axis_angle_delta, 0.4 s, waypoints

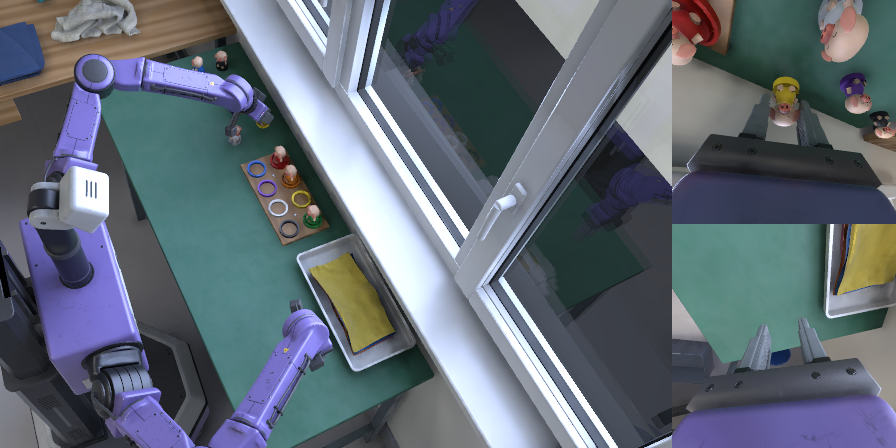R 469 -288 872, 14 2 -99, 99 10 14, 40. L 614 442 823, 46 23 -86, -46 89 0, 38. Base. Camera 167 -734 2410, 28 42 -86, 92 -38 11

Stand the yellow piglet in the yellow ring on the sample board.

right position: 0.0 0.0 0.0
left position: -5.7 -12.4 2.2; rotation: -0.02 0.00 -1.00 12.5; gripper: 3.5
base: 0.0 0.0 0.0
